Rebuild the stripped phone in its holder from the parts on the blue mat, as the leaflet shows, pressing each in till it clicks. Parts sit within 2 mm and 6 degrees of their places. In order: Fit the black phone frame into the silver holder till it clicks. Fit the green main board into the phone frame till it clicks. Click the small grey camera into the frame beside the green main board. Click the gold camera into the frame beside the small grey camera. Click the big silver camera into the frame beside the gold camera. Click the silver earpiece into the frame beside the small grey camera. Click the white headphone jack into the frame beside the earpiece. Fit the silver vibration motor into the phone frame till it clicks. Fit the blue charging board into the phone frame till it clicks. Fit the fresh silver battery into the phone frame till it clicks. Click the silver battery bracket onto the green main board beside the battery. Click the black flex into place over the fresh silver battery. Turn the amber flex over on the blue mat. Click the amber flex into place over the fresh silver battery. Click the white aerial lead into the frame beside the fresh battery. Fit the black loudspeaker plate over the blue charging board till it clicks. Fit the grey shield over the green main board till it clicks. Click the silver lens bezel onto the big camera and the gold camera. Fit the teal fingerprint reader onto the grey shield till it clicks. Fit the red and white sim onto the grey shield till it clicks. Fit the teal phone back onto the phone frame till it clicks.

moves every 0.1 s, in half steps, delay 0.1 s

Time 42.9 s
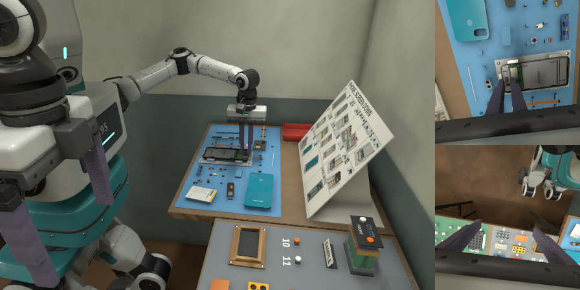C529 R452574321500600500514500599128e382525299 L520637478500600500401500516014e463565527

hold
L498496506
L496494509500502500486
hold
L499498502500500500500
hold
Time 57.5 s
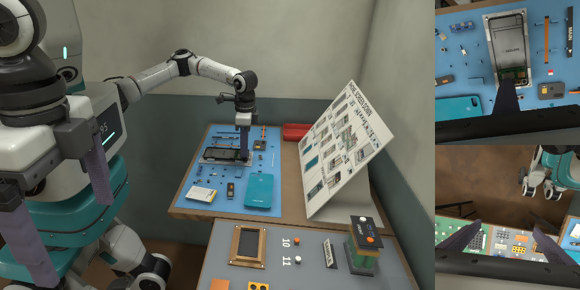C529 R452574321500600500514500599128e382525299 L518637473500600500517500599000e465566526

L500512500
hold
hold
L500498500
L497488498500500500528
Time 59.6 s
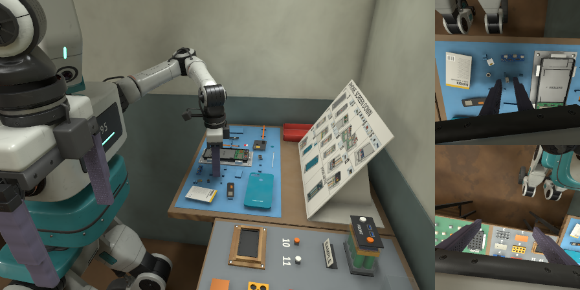C529 R452574321500600500514500599128e382525299 L494641453500600500500500600028e467565523

L500506500
hold
hold
L500500500500500500480
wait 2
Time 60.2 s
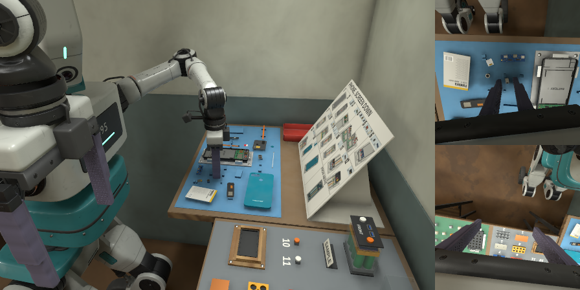C529 R452574321500600500514500599128e382525299 L494642453500600500500500600028e467565523

hold
hold
hold
L500498500
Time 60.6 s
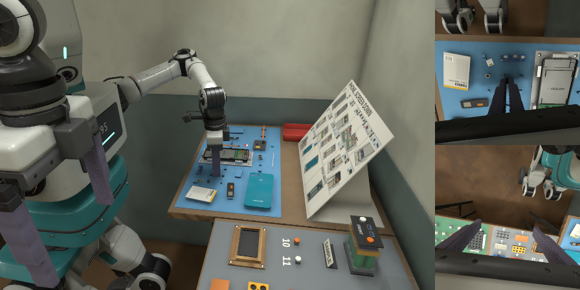C529 R452574321500600500514500599128e382525299 L494642453500600500500500600008e467565523

L500488500
L504480501
L519478511500502500500
L537480524500506500500
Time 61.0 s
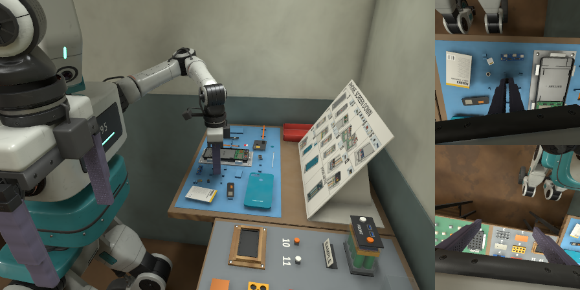C529 R452574321500600500514500599128e382525299 L495638454500600500500500600008e467564523

L560484540500512500500e491496509
L576486552500516500500e494496505
L581490556500516500500
L574496551500514500500
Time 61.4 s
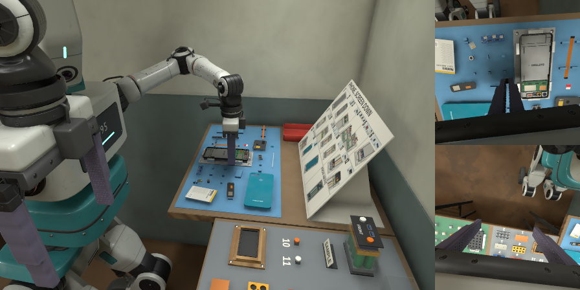C529 R452574321500600500514500599128e382525299 L511635464500600500511500599008e466564524

L556502538501512498500
L537504524501508498500
L519502511
hold
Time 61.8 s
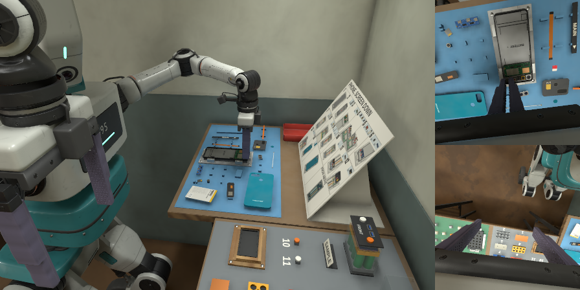C529 R452574321500600500514500599128e382525299 L520635470499600500517500599008e467565523

hold
hold
L500506500
L500510500500500500505
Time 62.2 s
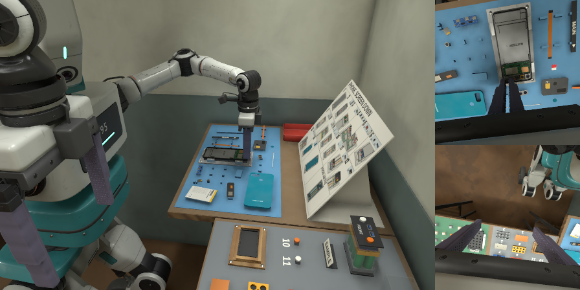C529 R452574321500600500514500599128e382525299 L520636470500600500517500599008e467565523

hold
hold
hold
L497500500
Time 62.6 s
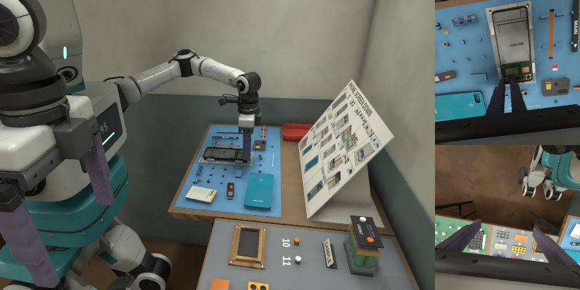C529 R452574321500600500514500599128e382525299 L520637470500600500517500599013e467566523

L491498506
L485494511
L487494508
hold
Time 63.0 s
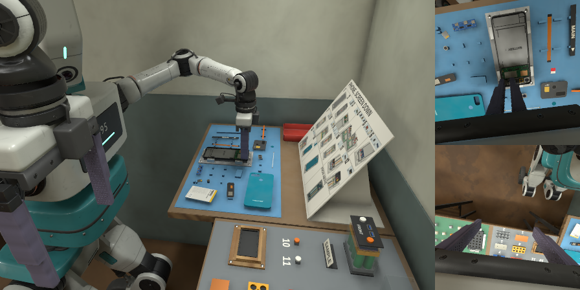C529 R452574322500600500514500599128e382525299 L517636471500600500517500599013e465566525

hold
L500500500500500500488
hold
hold
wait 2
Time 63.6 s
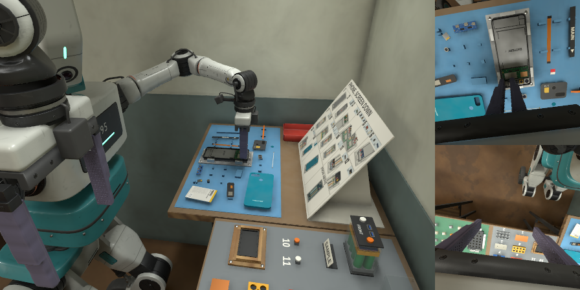C529 R452574321500600500514500599128e382525299 L517636471500600500517500599006e465566525

hold
L502502501
L500506500
L500510500
L499514502
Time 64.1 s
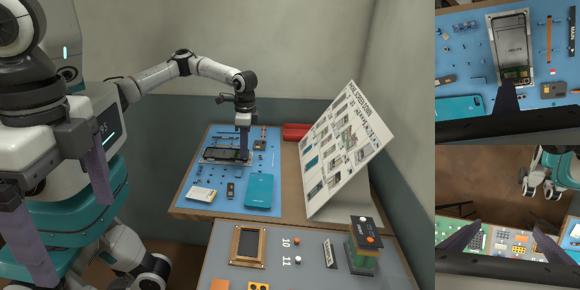C529 R452574321500600500514500599128e382525299 L517637471500600500517500599000e465566525

L499514502
L499514502
hold
hold
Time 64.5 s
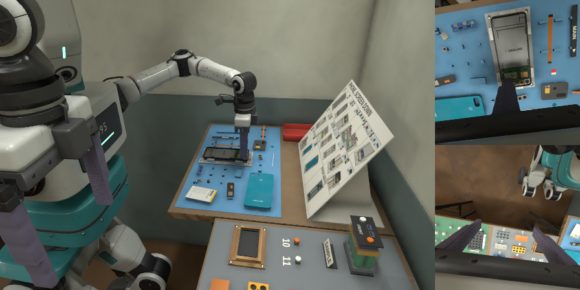C529 R451574321500600500514500599128e382525299 L517637471501600500517500599000e465566526

L499500502
L496490499502500501530
L485484487500496500500
L469484468500492500500
